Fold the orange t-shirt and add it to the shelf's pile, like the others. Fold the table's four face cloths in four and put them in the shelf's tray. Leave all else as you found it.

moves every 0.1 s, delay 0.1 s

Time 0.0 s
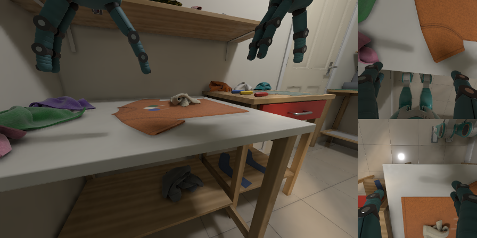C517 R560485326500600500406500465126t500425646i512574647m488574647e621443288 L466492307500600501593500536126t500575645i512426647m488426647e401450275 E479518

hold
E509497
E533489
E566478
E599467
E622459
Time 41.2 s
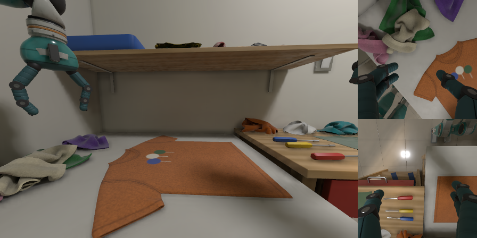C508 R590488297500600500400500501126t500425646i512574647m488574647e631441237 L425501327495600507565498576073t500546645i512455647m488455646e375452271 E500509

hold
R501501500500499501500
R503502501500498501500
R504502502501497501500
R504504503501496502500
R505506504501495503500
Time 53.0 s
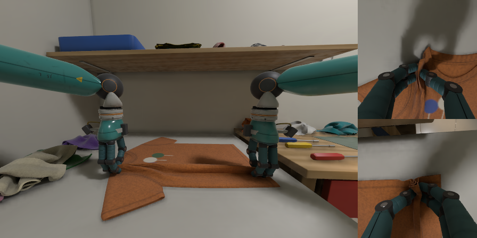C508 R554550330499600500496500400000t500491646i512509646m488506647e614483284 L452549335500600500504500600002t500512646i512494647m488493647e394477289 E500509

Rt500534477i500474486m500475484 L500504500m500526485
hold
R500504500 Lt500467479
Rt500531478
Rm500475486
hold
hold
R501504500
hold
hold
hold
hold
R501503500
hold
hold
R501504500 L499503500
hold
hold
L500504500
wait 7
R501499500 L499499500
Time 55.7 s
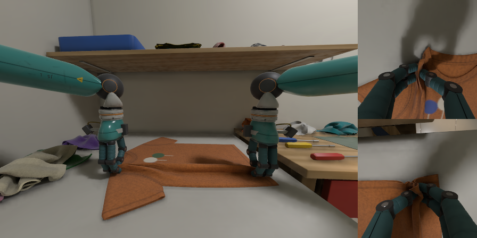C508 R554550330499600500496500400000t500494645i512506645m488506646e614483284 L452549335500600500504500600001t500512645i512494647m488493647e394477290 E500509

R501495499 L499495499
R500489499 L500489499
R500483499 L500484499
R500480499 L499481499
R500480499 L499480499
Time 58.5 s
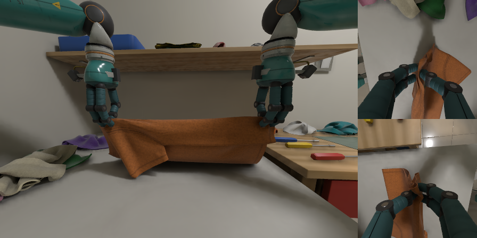C508 R554508325501600507494507400000t500494645i512506645m488506646e616462280 L451508332500600507507493600001t500512645i512494647m488493647e389457288 E500509

R500475494503500500500 L500476495504500500500
R500475494503500500500 L500476495504500500500
R499475494503500500500 L500476494503500500500
R499475494503500500500 L500475494503500500500
R500475494503500500500 L500476494503500500500
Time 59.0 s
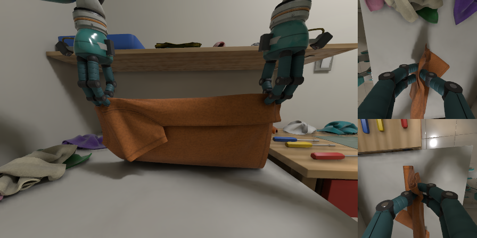C508 R554494322501599513494513401000t500494645i512506645m488506646e617456279 L451494329500599513506487599001t500512645i512494647m488493646e387450285 E500509

R500475494504499500500 L500476494504500500500
R500476493504499500500 L500476494504500500500i500528484
R500476494503500500500 L500475494503500500500
R500476494503501500500 L500475494503500500500
R500475493504500501500e500483493 L500476494504500500500
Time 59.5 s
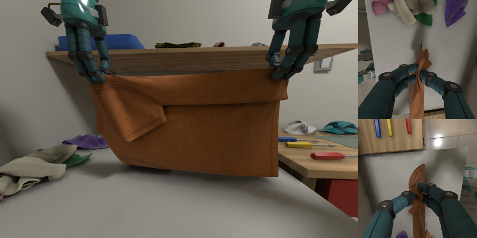C508 R554480319501598520494520402000t500494645i512506645m488506646e617450277 L451480325500598520506480598001t500512645i512494647m488493646e387444282 E500509

R500475493504500500500e501478490 L500476493504500500500
R500475493504500500500 L500475493504500500500
R500476493504500500500 L500476493504500500500
R500476493503500500500e499486494 L501476494504500500500
R500475493503500500500e499483492 L500475493504500500500
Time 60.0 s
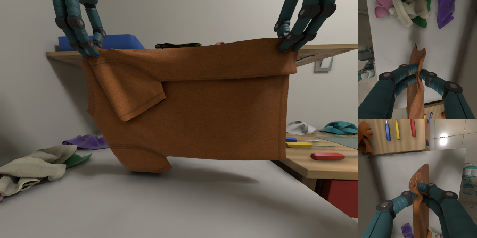C508 R554467315501596527494527404000t500494645i512506645m488506646e617441273 L451467322500596528506472596001t500512645i512494647m488493646e387439280 E500509

R500475493504500500500e499486493 L500475493504500500500
R500477493504500500500e499487493 L500477493503500500500e501488494
R500480493503500500500e500486492 L500479494503500500500e501486492
R500484494502500500500e500490494 L500483495503500500500e500488492
R500488496502500500500 L500489496502500500500e500491494
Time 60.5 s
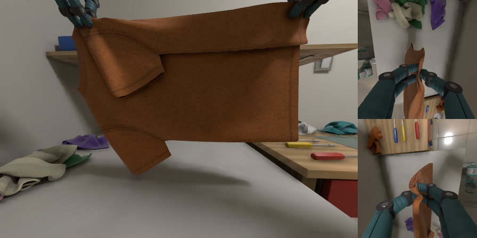C508 R554455312501594533494533406000t500494645i512506645m488506646e616434269 L451455318501594534506466594001t500512646i512494647m488493646e387432276 E500509

R500494499 L500494498e500495497
L500498500
hold
hold
hold
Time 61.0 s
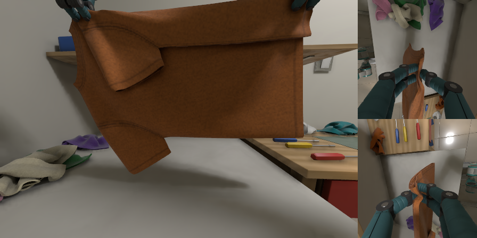C509 R554457312500594534496534406000t500494645i512506645m488506646e617436270 L451457316500594534504466594001t500512646i512494647m488493646e388434273 E500509

hold
hold
hold
B493500500
B480500500
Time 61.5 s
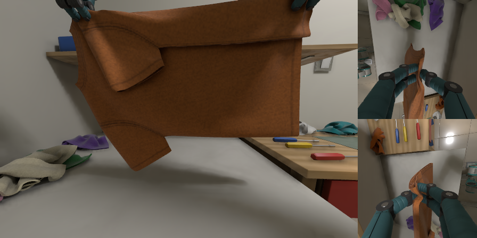C509 R554457312500594534496534406000t500494645i512506645m488506646e617436269 L451457316500594534504466594001t500512646i512494647m488493646e388434272 E500509

R500498496 B465500500
B453500500
B447500500
B449500500
B457500499
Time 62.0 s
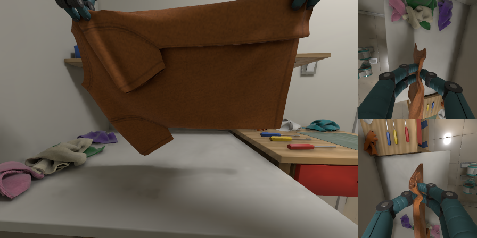C508 R557456301501594534495534406000t500494645i512506645m488506646e619436259 L454456307500594534505466594001t500512646i512494647m488493646e391434265 E500509

B470500499
B487500500
hold
hold
hold
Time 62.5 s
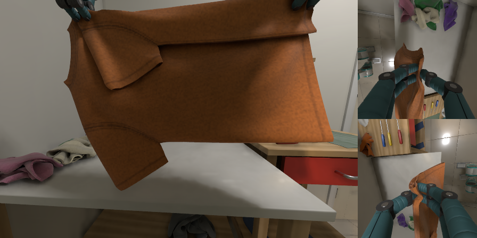C509 R555455311501594534495534406000t500494645i512506645m488506646e618435268 L453456317500594534505466594001t500512646i512494647m488493646e389433273 E500509

hold
hold
hold
hold
hold
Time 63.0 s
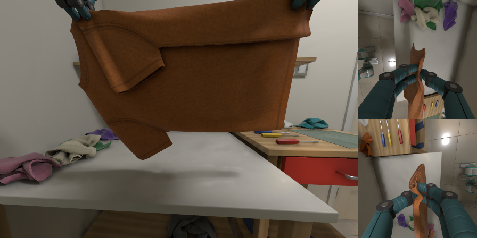C509 R555455310501594534495534406000t500494645i512506645m488506646e618435267 L453455315500594534505466594001t500512646i512494647m488493646e389433272 E500509

hold
hold
hold
hold
hold
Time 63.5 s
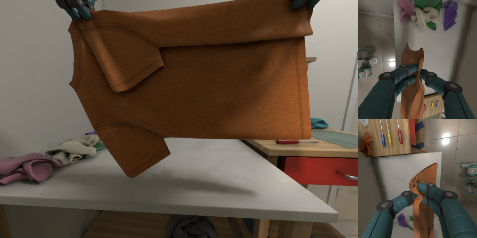C509 R555455310501594534495534406000t500494645i512506645m488506646e618435267 L453455315500594534505466594001t500512646i512494647m488493646e389433272 E500509

hold
hold
hold
hold
hold
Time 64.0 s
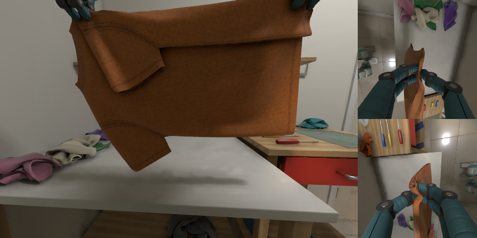C509 R556455310501594534495534406000t500494645i512506645m488506646e618435267 L453455315500594534505466594001t500512646i512494647m488493646e389433272 E500509

hold
hold
hold
hold
R500503503 L500503503
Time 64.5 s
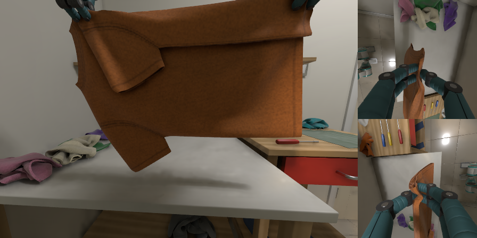C509 R556455310501594534495534406000t500494645i512506645m488506646e618435267 L453455315500594534505466594001t500512646i512494647m488493646e389433272 E500509

R500507506499500500500 L500507506499500500500
R500512509498500500500 L500511509
R500514511498500500500 L500514511498500500500
R500516513498500500500 L500516512498500500500
R500517514498500500500 L500516513498500500500
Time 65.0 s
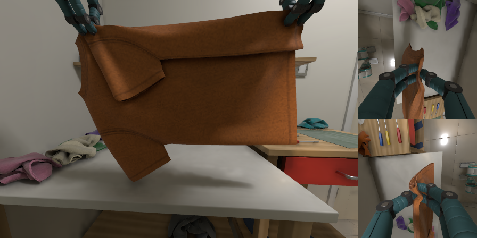C509 R555462315500595531495531405000t500494645i512506645m488506646e618438270 L453462320500595531505469595001t500512645i512494647m488493646e390436275 E500509

R501517514498500500500 L500517514498500500500
R501517514498500501500 L500517514498500500500
R500517515498500501500 L500517514498500500500
R500517515498500500500 L500516514498500500500
R500517515498500499500 L500517515498500500500
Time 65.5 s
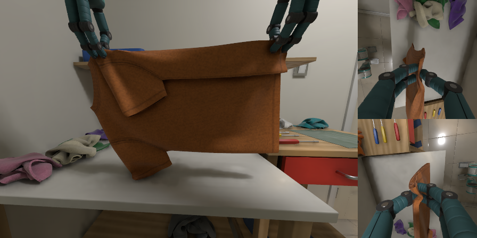C509 R555471323500596527495527404000t500494645i512506645m488506646e617442273 L453471328500596527505473596001t500512645i512494647m488493646e391440278 E500509

R501517515497500500500 L500517515498500500500
R500517514497500500500 L500517514497500500500
R500517514498500500500 L500516514498500500500
R500516515498500500500e496504506 L500517515498500500500
R501516515498500500500 L500517515498500500500
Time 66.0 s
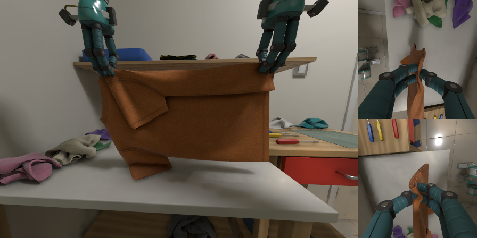C509 R555481331500598521495521402000t500494645i512506645m488506646e615446277 L453480336500598522505478597001t500512645i512494647m488493646e394444283 E500509

R500516515498500500500 L500517515498500500500
R500517515498500500500 L500516515498500500500
R501517515498500500500 L499516515497500500500
R501516515498500500500 L500517515497500500500
R500515514497500500500 L500515514498500500500
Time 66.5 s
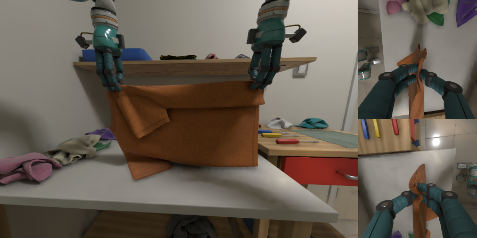C509 R555490339500599517495517402000t500494645i512506645m488506646e612450282 L453490344500599516505484599001t500512645i512494647m488493646e397449287 E500509

R500514513 L500514513499500500500
R500511510499500500500 L499511510499500500500
R501508507499500500500 L500508507499500500500e504500504
R501504504 L500504504
hold
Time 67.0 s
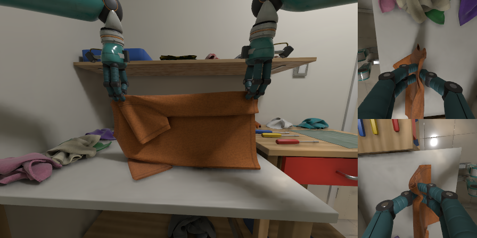C509 R557498344500599514494514401000t500494645i512506645m488506646e610456285 L454498351500599514506486599001t500512645i512494647m488493646e401454291 E500509

hold
hold
hold
hold
hold
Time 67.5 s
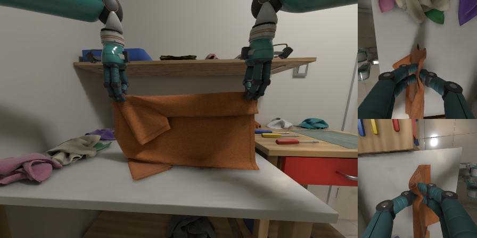C509 R555495344500599514495514401000t500494645i512506645m488506646e610453285 L453495349500599514505486599001t500512645i512494647m488493646e400451289 E500509

B502500500
B511500500
B526500500
L500502504499500500500 B540500500
B549500500
